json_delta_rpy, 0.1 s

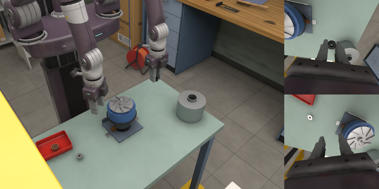R 403 -109 212, -1 0 -100, -54 84 1, 40. L 402 194 212, 0 0 -100, -1 100 0, 24. Base. Camera 1041 -425 886, -57 49 -66, 64 77 2

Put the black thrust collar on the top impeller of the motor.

{"right": {"position": {"x": 2.1, "y": -14.6, "z": -0.2}, "rotation": {"roll": 0.1, "pitch": -0.2, "yaw": 3.9}, "grip": 0.48}, "left": {"position": {"x": -1.1, "y": -20.1, "z": 0.7}, "grip": 0.00}}
